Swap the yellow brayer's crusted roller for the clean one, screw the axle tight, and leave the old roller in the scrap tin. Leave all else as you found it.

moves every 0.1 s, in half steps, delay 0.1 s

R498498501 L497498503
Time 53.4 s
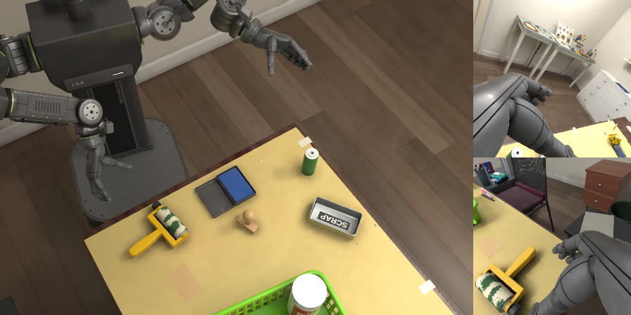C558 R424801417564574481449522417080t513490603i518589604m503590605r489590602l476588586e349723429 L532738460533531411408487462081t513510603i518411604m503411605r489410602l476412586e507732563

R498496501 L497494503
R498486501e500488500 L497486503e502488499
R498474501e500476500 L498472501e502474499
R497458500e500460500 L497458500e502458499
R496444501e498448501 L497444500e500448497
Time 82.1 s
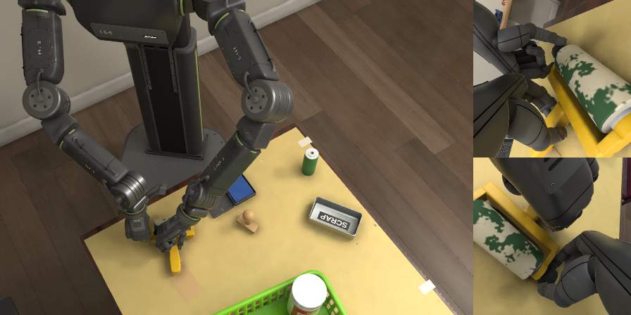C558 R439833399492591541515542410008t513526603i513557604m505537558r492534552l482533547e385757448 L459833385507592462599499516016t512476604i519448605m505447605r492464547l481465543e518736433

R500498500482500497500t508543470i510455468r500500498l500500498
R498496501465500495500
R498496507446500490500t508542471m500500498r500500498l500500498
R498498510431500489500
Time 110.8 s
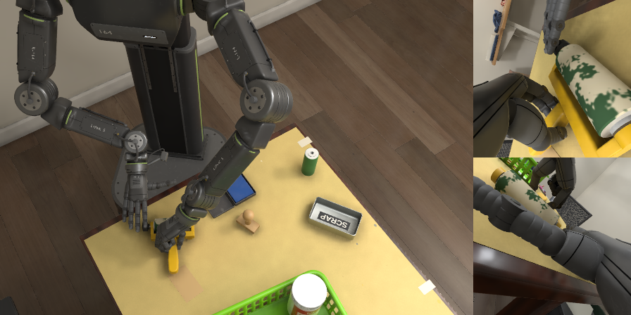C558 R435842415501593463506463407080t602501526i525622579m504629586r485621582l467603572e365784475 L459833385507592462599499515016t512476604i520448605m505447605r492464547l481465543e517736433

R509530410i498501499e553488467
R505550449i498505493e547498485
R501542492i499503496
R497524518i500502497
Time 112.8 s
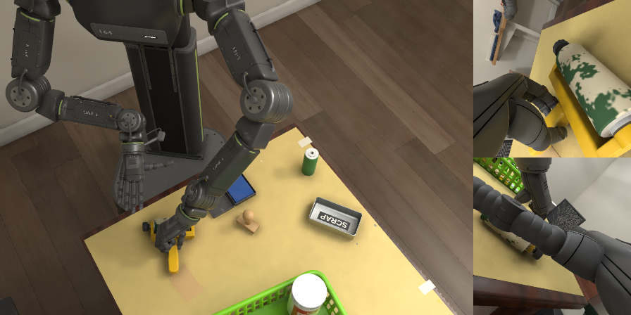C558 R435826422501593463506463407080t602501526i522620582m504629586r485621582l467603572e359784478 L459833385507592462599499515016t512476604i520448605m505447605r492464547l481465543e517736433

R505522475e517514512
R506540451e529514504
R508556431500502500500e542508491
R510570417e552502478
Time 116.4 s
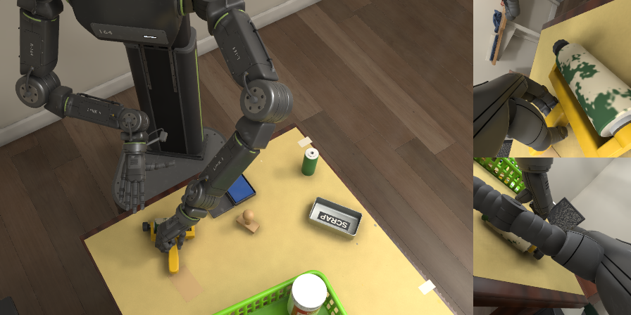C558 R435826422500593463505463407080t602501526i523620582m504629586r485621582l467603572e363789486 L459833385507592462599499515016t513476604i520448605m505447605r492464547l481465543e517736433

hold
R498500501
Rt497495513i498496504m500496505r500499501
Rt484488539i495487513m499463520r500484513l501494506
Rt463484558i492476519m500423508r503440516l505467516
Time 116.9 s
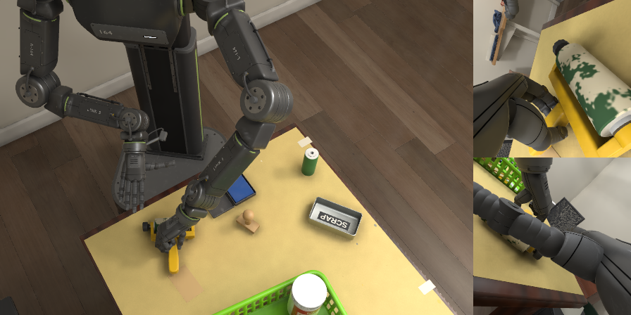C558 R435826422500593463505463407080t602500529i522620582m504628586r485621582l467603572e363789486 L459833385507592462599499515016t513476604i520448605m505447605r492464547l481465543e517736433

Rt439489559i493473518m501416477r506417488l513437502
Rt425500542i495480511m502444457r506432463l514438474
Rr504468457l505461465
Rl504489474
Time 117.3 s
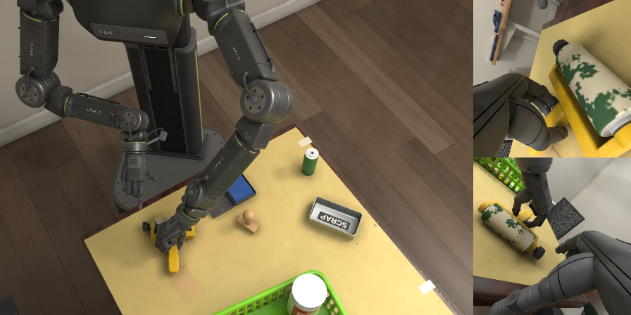C558 R435826422500593463505463407067t533485600i513591603m505538570r491536570l478535568e362789486 L459833385507592462599499515016t513476604i520448605m505447605r492464547l481465543e517736433

Rt489503501l503500490
R502500499t496504501i500497501m500500499r500500498
R502500493506500501500t498508502i500492502
R503498482513500500500t499513501i500489501e513500494
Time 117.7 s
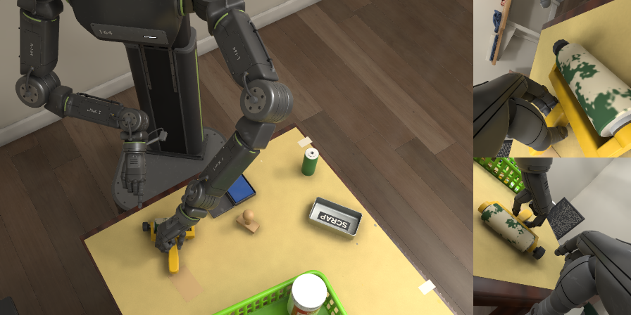C558 R435826422500593463505463407060t513490603i513589604m505536563r492533556l482533551e362789486 L459833385507592462599499515016t513476604i520448605m505447605r492464547l481465543e517736433

R505496465527498501500t500514501i500488501e525498483
R508496447538498502500t500511500i500488500
R510494433548496502500t500510500i500488500e538474433
R512494423555496501500t500511500i500489500e542460412 Lt508471487
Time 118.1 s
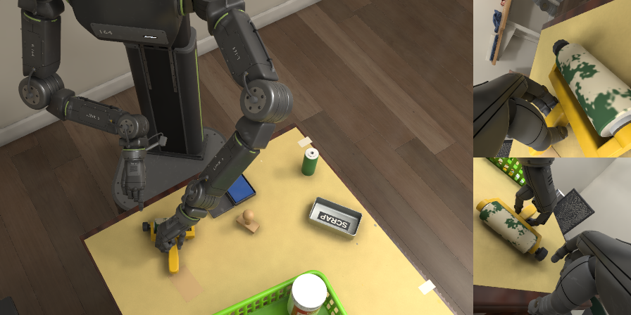C558 R436826417499597476505476403037t513505605i513573606m505537563r492534556l482533550e365789484 L459833385507592462599499515016t513476604i520448605m505447605r492464547l481465543e517736433

R512492420561496502500t500506500i500496500e550448403
R512492420561496502500t501522496i502480496m500500498r500500498l501500498e554436399
R513492425560496500500t500500499i500497500m500500499r500501500l501500500e557426399
R511494431554496500500t500502500i500496500r500500501e557420405
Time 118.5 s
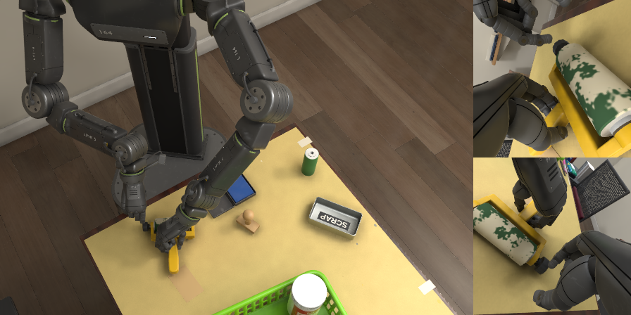C558 R438826406498600507508507401014t513521604i514557604m505537562r492534555l482533550e372783471 L459833385507592462599499515016t513476604i520448605m505447605r492464547l481465543e517736433

R508496447542498501500t500493501i499507501m500500501r500500501e547430425
R507500464528498500500e538448448
R503504482516500500500t500499500e522466469
R499508493e507480484
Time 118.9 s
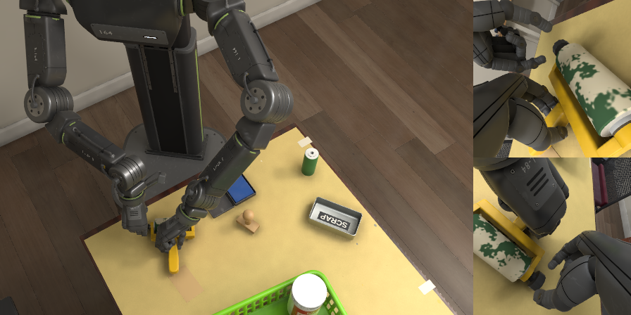C558 R439825399497596528509529405020t513516604i513562605m505537562r492534556l483533550e380772458 L459833385507592462599499515016t513476604i520448605m505447605r492464547l481465543e517736433

R500510500e498486488
Re495490491
hold
R498502501
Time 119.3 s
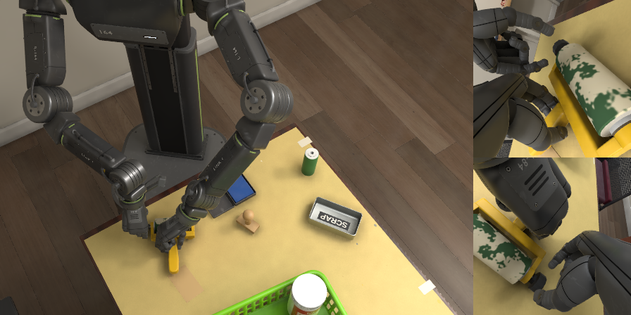C558 R439827398497595530509530405020t513516604i513562605m505537562r492534556l483533550e381769456 L459833385507592462599499515016t513476604i520448605m505447605r492464547l481465543e517736433

hold
hold
R500504503
R498510504502500499500e497496497
R498520507e496496498
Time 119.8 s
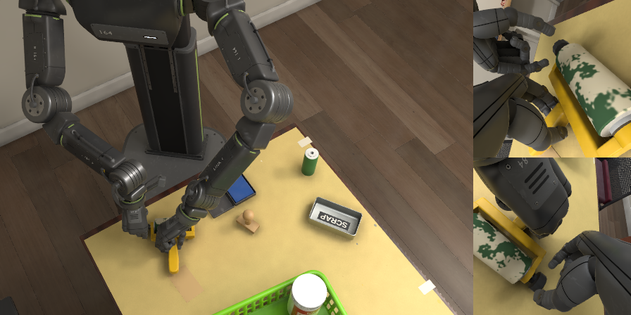C558 R439827398497595530509530405020t513516604i513562605m505537562r492534556l483533550e380769456 L459833385507592462599499515016t513476604i520448605m505447605r492464547l481465543e517736433

R496526508500500497500e493496498
R498528510
R498522507500500497500
R498514507
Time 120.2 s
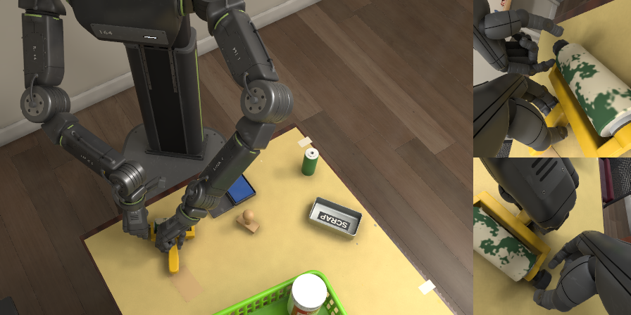C558 R439830399498595530509531405020t513516604i513562605m505537562r492534556l483533550e380768455 L459833385507592462599499515016t513476604i520448605m505447605r492464547l481465543e517736433

hold
hold
hold
R500500500
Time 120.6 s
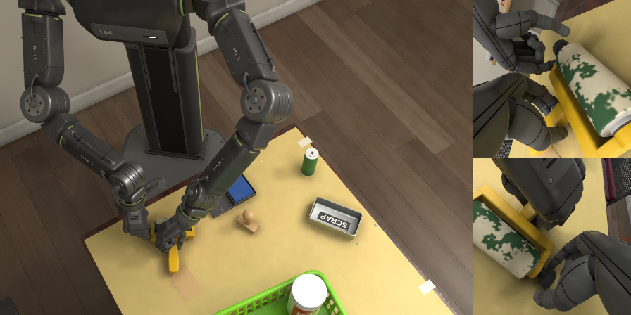C558 R439832400499595531509531405020t513516604i513562605m505537562r492534556l483533550e379769456 L459833385507592462599499515016t513476604i520448605m505447605r492464547l481465543e517736433

hold
Rt500503500i500498500
Rt500509500i500493500
Rt500504500i500495500
Rt500508499i500493499m500500499r500500499l500500499
Rt501515496i502485496m500500497r500500497l500500498
Rt502524491i503477491
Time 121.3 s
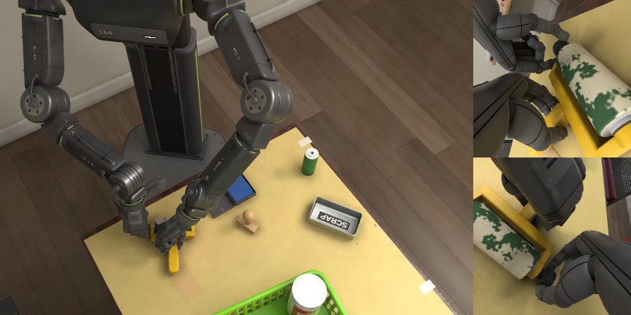C558 R439832400499595531509531405012t513522604i513558605m505537562r492534555l482533550e379769456 L459833385507592462599499515016t513476604i520448605m505447605r492464547l481465543e517736433

R498500501497500500500t502523491i503477491m500500497l501500498
R500500503487500500500t502524490i504475490m500500497r500500498l501500498
R498500504472500500500t503524491r500500498
R498500507448500499500m500500497r500500498l500500498
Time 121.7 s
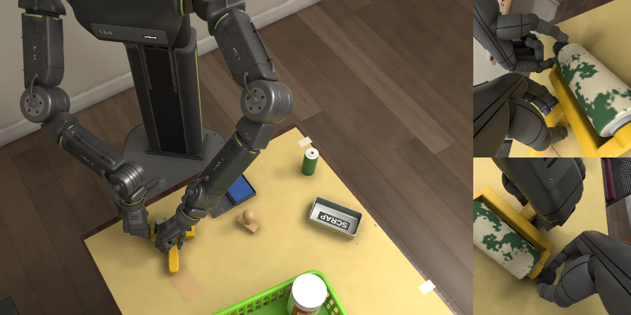C558 R439832400499596529509529405009t513525604i513556605m505537558r492534553l483533548e379769456 L459833385507592462599499515016t513476604i520448605m505447605r492464547l481465543e517736433

R500502513427500495500r500500498l500500498
R501502517411500492500
R502502519407498491500m500500498r500500498l500500498
R500504518416498491500e470548561 Lt507471488m499515493
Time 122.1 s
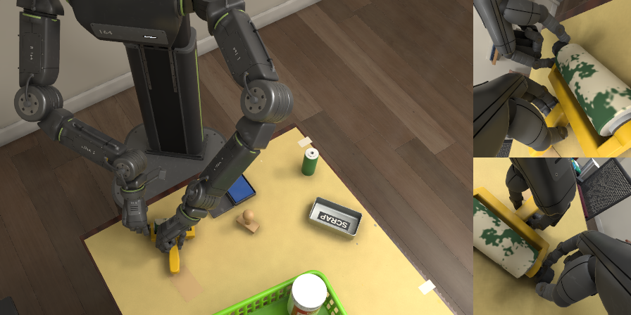C558 R438832400499600498508499400009t514525604i521556605m505537556r492533550l483533545e372775462 L459833385507592462599499515016t513476604i520449605m505447605r492464547l481465543e518736433

R498506517430496493500
R496508511449496495500t504522491i496474488m500501498r500501499l500501499
R496508508468496495500
R497508503482498497500t504515495i496478491m500501499
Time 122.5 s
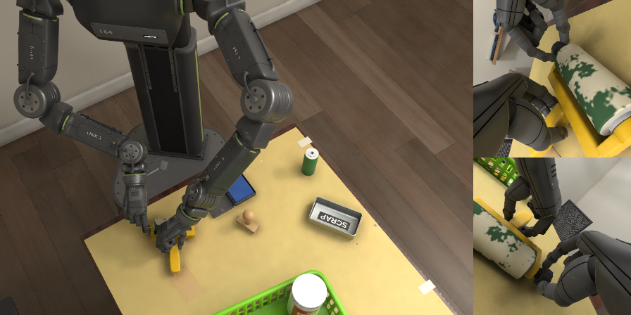C558 R438831401503592460508460409006t513528603i520556606m505537554r492534549l482533544e368781470 L459833385507592462599499515016t513476604i520449605m504447605r492464547l481465543e517736433

R496508501t505512496i498481493m500500501r499501500l500501500
hold
Rt505506499i501491498m500500502
Rt503501500i501495499m500500503r500500501l500500501
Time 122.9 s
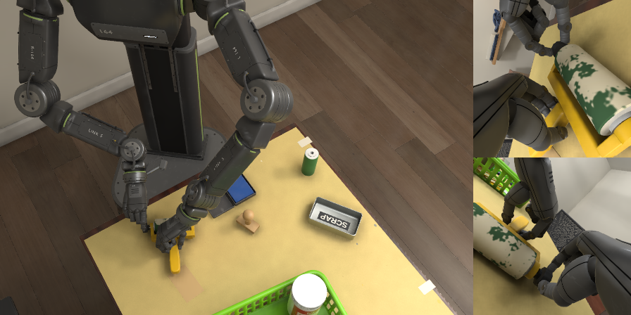C558 R438831401505588453508453412005t514528603i513555604m505537553r492535548l482534544e367782471 L459833385507592462599499515016t513476604i520449605m504447605r492464547l481465543e517736433

Rm500499503r500500502l500499502
R496508498501500502500t502502500m500499503r500500503
R497506497508498501500l501499502
R498502494520496502500m500500502
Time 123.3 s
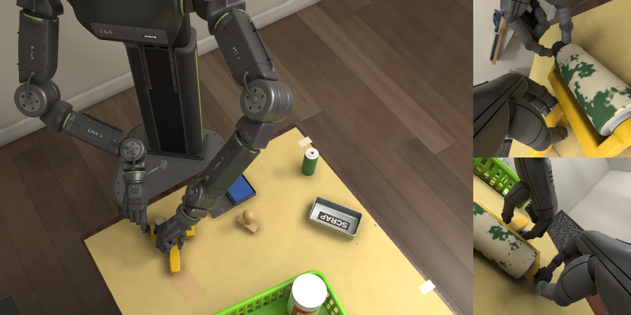C558 R438831401505588453508453412007t515526603i513556605m505537556r491535550l482534545e367782471 L459833385507592462599499515016t513477604i520449605m504447605r492464547l481465543e517736433

R498502488543496506500r500500501
R497500484567496510500t501503499l500500501e509456444
R500500482587498512500e526442427
R502500480597498511500t500506499e545434422
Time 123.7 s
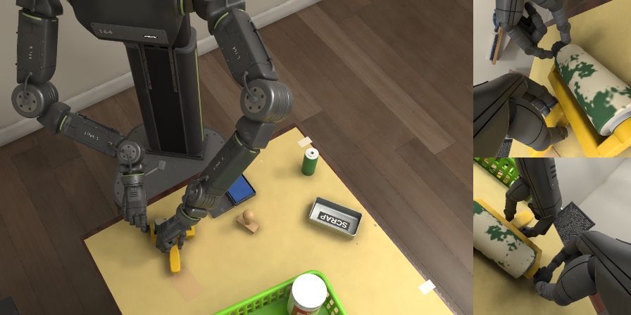C558 R438831400503595468511468406008t515525604i513556605m505536558r492535552l482533547e367779468 L459833385507592462599499515016t513477604i520449605m504447605r492464547l481465543e517736433

R505500483594498511500t499508498i501492498e561436429
R504498486583498507500t499510497i501491498l500500499
R505496493552498504500t499513497m500500499r500500499
R503496500517498499500t499514496i501489497
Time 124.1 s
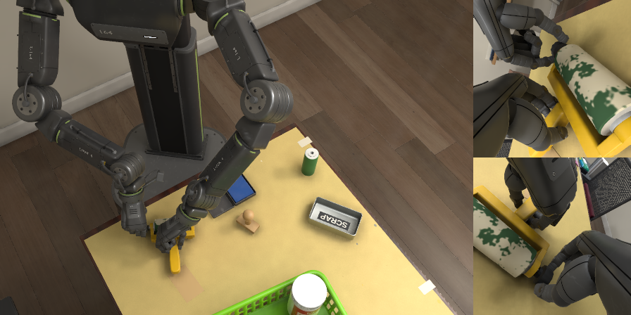C558 R438832399497599515512515402010t515523605i513555605m505536558r492535552l482533547e374770457 L459833385507592462599499515016t513477604i520449605m504447605r492464547l481465543e517736433

R501496507473500496500t500515496i502487497
R496498514440500492500t501516495i503485496r500500499 Lt506471488m500514494
R496498521416500489500t501517495i503484495m500501499l501501499
R496500524406498486500t500518494i502482494
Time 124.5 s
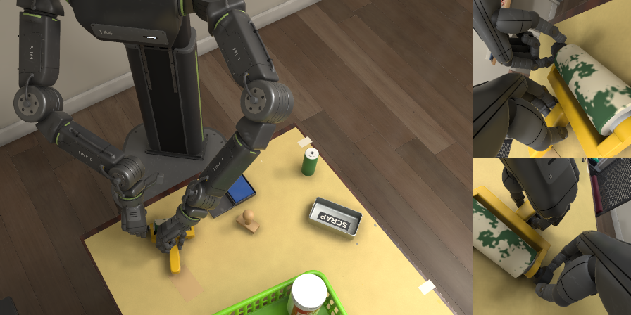C558 R438832399497598518512518402009t514524604i513556605m505536557r492535551l482533546e373770457 L459833385507592462599499515016t513477604i520449605m504447605r492464547l481465543e517736433

R498502523412498487500t499519493i502481493r500501499e459556567
R498502520423498488500t500520493i503480493m500500499l500500499e474546560
R497502515444498491500t501521492i504479492r500500499
R496502511464498493500
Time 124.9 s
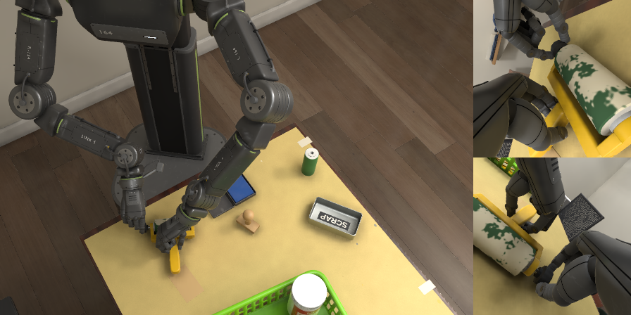C558 R437832400503595468512468406009t514525604i512556605m505537556r492535550l482534545e366778467 L459833385507592462599499515016t513476604i520448605m505447605r492464547l481465543e517736433

R496500508479498496500t501523491i504477491m500500499r500500499
Rt500523491i503475490r500501499l500501499
Rt500524491i503474489m500500498
Rt500524490i502473488r500501499
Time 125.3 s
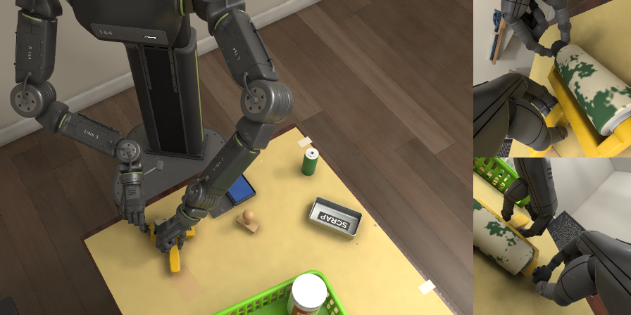C558 R437832401506588454511453412007t515526604i515556605m505537555r492535549l482534544e365781471 L459833385507592462599499515016t513476604i520449605m505447605r492464547l481465543e517736433

Rt501525490i501471487r500500499
hold
Rt501519492i502477491l500500499
Rt501507498i502493498l500500499
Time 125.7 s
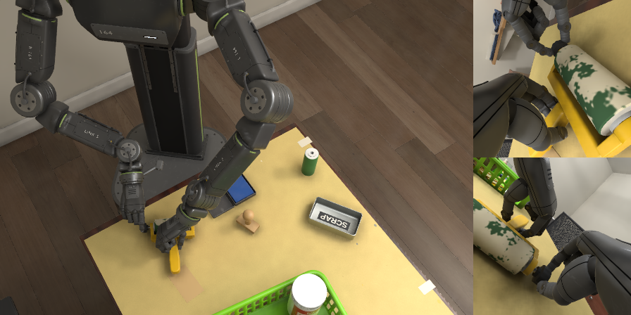C558 R437832401506588453511453413007t514527604i513555605m505537554r492536548l482535544e365781471 L459833385507592462599499515016t513476604i520448605m505447605r492464547l481465543e517736433

Rt501500500i501501500l500500501
Rt500498500i499502500r500500501l500500501
R500502500t500497500i500502500
Rt500497500i501502500
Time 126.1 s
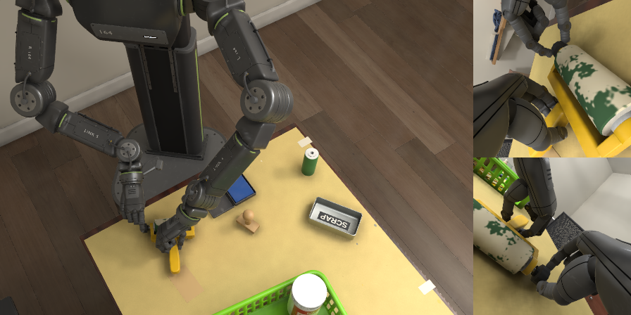C558 R437831401506588453511453413008t514526604i515558606m505537553r492536548l481535544e365781471 L459833385507592462599499515016t513476604i520448605m505447605r492464547l481465543e517736433

Rt500492500i500505500m500500502r500500501l500500501
Rt499492501i499506500m500500505r500499503l501498502
Ri498504500r500499504l500499503
Rt499496500i498500499m500500505r500500503l501498503
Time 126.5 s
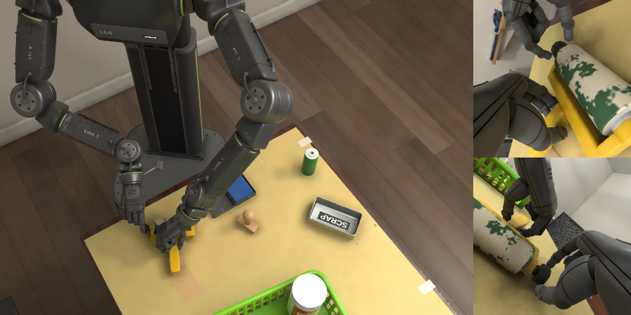C558 R437832401506588453511453413017t514520604i515563606m505537555r492535550l481535545e365781471 L459833385507592462599499515016t513476604i520449605m505447605r492464547l481465543e517736433

Ri498498500m500500504r500500503
R500500500503500500500m500500504l501499502
R500498497510500502500
R502496493529500504500r500500501l500500502
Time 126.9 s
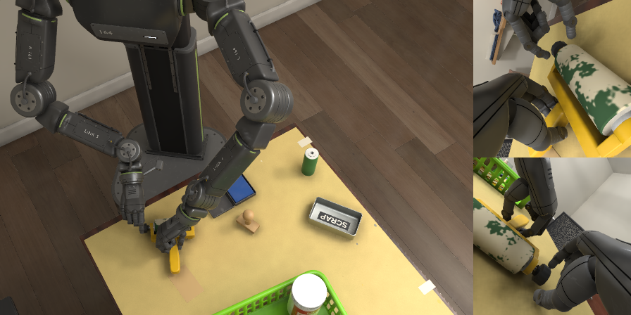C558 R437832401506588453511453413021t513516604i513563606m505537561r492535554l482533548e365781471 L459833385507592462599499515016t513476604i520449605m505447605r492464547l481465543e517736433

R504494489549500506500r500499501 Lt505471488i498513495
R506494485566500508500e517454442
R507492484577500509500
R509492482583498510500r500500501
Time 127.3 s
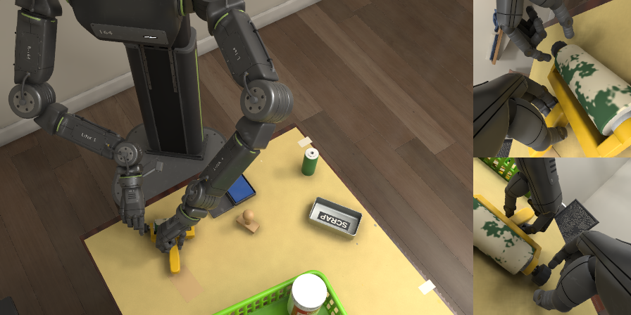C558 R437832400503596471512471405021t513516604i513562606m505537562r492534555l482533550e366778467 L459833385507592462599499515016t512476604i520449605m505447605r492464547l481465543e517736433

R510490484586498510500
R511492488576498508500
R509492492562498506500
R507494496541500503500
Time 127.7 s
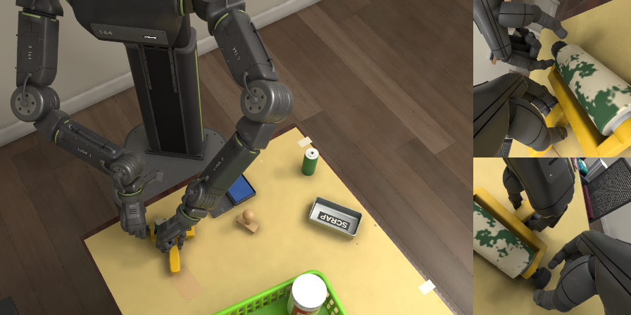C558 R438831398497599513513514402021t513516604i513562606m505537562r492534556l482533550e374770457 L459833385507592462599499515016t512476604i520449605m505447605r492464547l481465543e517736433

hold
hold
hold
hold
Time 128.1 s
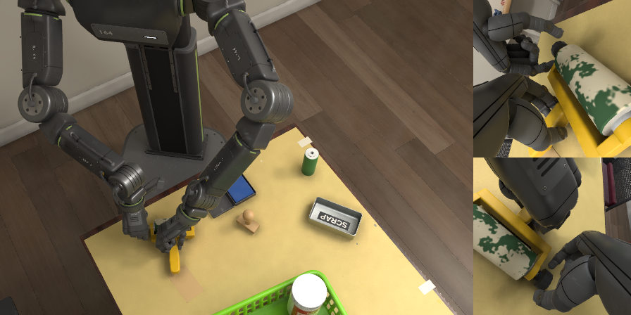C558 R439830398496595530513531406021t513516604i513562606m505537562r492534556l482533550e379766454 L459833385507592462599499515016t512476604i520449605m505447605r492464547l481465543e517736433

hold
R498502501
R497506503
R498508504
R498510504
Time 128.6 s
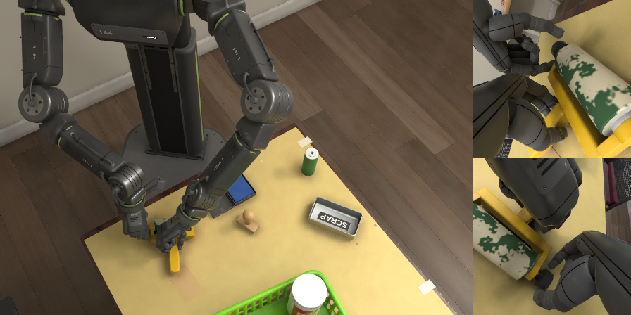C558 R439831398496595531513531406021t513516604i513562606m505537562r492534556l482533550e379766454 L459833385507592462599499515016t512476604i520449605m505447605r492464547l481465543e517736433

hold
hold
hold
hold
Rt500502500i500496499
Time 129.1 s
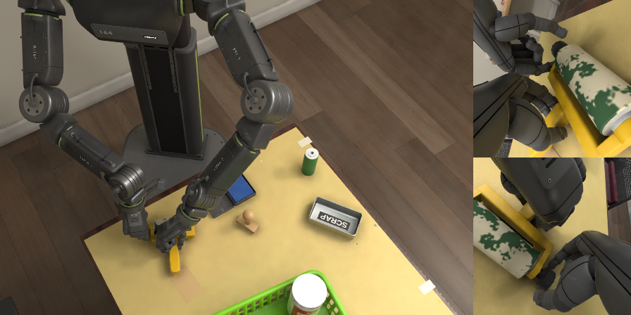C558 R439832399496595531513531406021t513516604i513562606m505537562r492534556l482533550e379767454 L459833385507592462599499515016t512476604i520449605m505447605r492464547l481465543e517736433

Rt500508500i500493499
R498500501t500511501i500494500
Ri500496500
Rt500501500i500501500
Rt500507497i501490497m500500499r500500499l500500499
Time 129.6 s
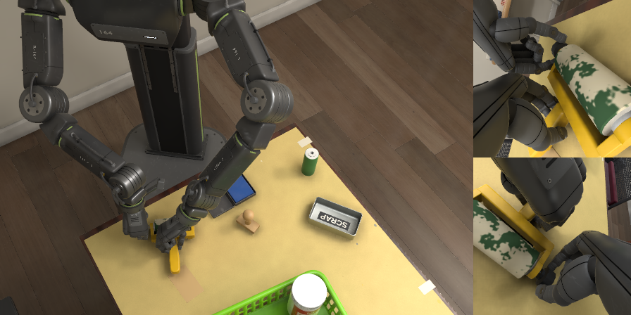C558 R439832399496595531513531406011t513523605i513558606m505537562r492534556l482533550e379767454 L459833385507592462599499515016t512476604i520449605m505447605r492464547l481465543e517736433

Rt501517493i503480493m500500497r500500497l500500498
Rt502525490i504474490l501500498
R498500501497500500500m500500497l501501498
R500500503486500499500i503475490m500500497r500500498l501501498
